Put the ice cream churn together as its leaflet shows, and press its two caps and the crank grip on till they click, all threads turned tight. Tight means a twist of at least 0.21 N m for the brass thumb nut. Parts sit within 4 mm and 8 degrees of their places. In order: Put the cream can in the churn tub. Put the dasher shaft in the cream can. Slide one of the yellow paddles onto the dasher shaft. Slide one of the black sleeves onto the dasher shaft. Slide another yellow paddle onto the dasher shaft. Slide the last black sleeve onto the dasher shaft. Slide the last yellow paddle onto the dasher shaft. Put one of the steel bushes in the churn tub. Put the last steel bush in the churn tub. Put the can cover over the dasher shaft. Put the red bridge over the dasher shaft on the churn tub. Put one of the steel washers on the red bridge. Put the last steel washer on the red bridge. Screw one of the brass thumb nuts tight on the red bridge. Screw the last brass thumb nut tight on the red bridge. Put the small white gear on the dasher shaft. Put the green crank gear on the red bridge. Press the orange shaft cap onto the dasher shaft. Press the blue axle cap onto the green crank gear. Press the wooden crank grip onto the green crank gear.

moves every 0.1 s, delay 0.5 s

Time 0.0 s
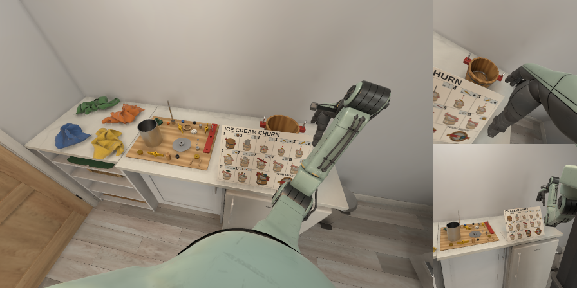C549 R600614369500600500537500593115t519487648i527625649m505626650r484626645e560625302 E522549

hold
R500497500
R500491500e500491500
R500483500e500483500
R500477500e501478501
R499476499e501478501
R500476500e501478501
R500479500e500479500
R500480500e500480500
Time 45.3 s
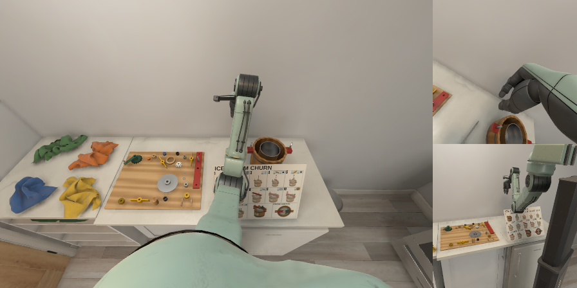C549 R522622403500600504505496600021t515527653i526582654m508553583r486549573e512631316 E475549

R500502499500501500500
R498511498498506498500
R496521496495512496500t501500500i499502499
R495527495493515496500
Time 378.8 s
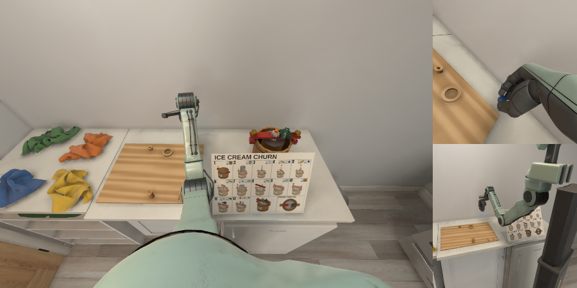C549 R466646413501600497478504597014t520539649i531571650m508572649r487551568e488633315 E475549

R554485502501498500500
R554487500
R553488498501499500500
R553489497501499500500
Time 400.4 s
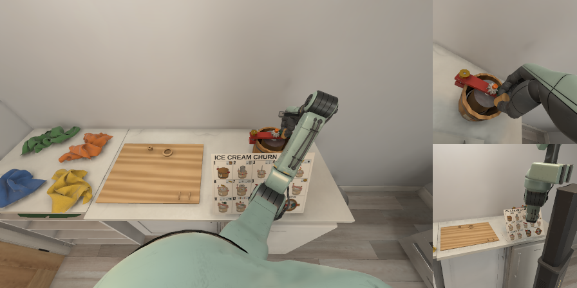C549 R580629384501600500517499598015t519539648i531571650m508573650r487552567e541630303 E475549

R491480499501500500500t500491501i500510500m500508499r500498505
R473482497504500499500t501489501i500512500m500511499r500497508
R455491496507500499500t501489500i500511500m500511500r500498509
R445496495507500499500t500490500i500510500m500510500r500499507
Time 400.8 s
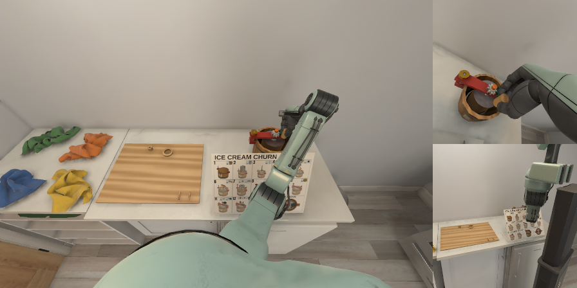C549 R580628385501600501518499598019t519537648i531574650m508576651r487552567e542630303 E475549

R444497495507500499500t500491500i500509500m500509500
R445498495507500499500t500495500r500500502
R446498495507500499500r500500501
R445497495507499499500
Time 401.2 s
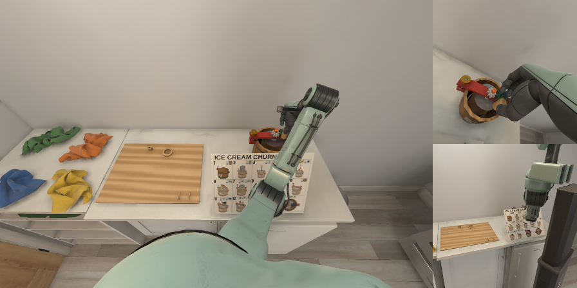C549 R572621384502600505518494598040t519526649i531585650m508585649r487549573e537632304 E475549

R445497496507499500500
R450498496506500500500
R459500496505500499500
R473505498504500500500
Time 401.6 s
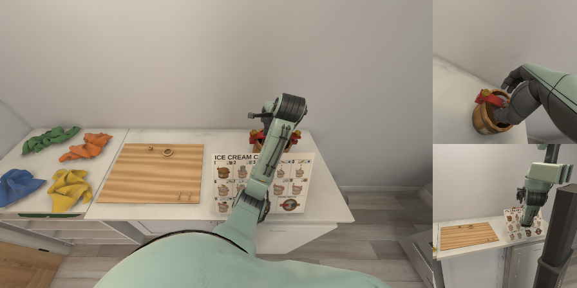C549 R548619382505598517518482597059t519517648i531595650m508596650r487549579e523642301 E475549

R487509499
R496507500500499500500
hold
R500500500
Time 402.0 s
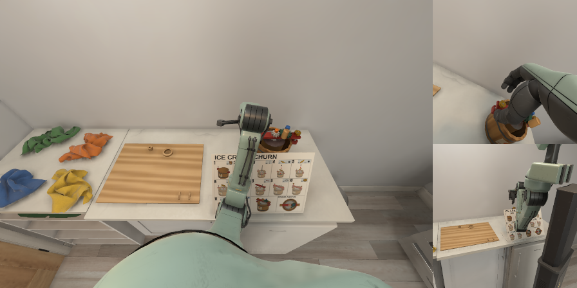C549 R526618381506596527517472594060t519517648i531595650m508596650r487548579e510648297 E475549

hold
hold
hold
hold
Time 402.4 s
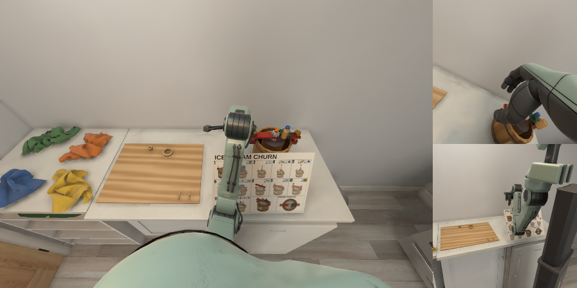C549 R520621381507595530517469594060t519517648i531595650m508596649r487548579e507650294 E475549

hold
hold
hold
hold
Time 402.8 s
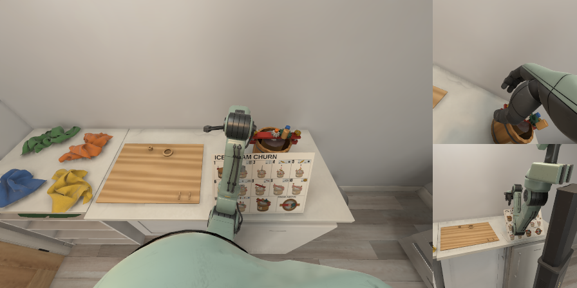C549 R520620381507595530517470594060t519517648i531595650m508596650r487548579e507650294 E475549

hold
hold
hold
hold
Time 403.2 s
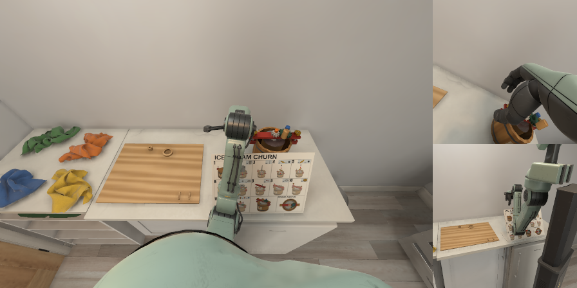C549 R520621381507595530517470594060t519517648i531595650m508596649r487548579e507650294 E475549

done
